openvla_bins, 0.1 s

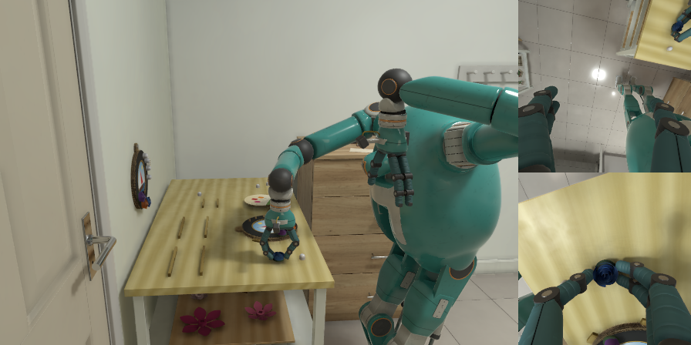R 61 247 1252, 0 96 28, -99 -4 13, 29, tips 0 -23 145, 12 24 146, -12 24 146. L 294 38 950, 1 96 28, -22 -28 94, 126, tips 0 75 145, 12 -74 147, -12 -74 147. Base. Camera 619, 0 -96 -28

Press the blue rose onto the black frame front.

129 117 127 128 120 126 29 128 128 128 128 128 128 128 128 128 128 128 128 128 128 128 255 128 128 128 128 128 128 128 128 128 128 128 128
